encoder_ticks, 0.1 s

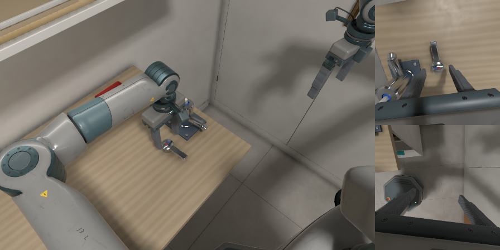R joints 8 110 9 125 -64 92 -145, 376 -471 204, 0 0 -100, 0 -100 0, 128. L joints 96 16 -92 99 -84 89 -84, 570 -2 62, 0 0 -100, -24 97 0, 68. Torso joints 587. Base. Camera 155 218 771, 48 -35 -81, -57 -82 2
2139,3303,2147,3466,1322,3093,400,128,3140,2236,1003,3171,1087,3057,1089,68,587,0,0,2048

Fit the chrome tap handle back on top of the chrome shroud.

2138,3304,2149,3465,1324,3093,399,128,3141,2236,999,3172,1088,3054,1091,68,586,0,0,2048
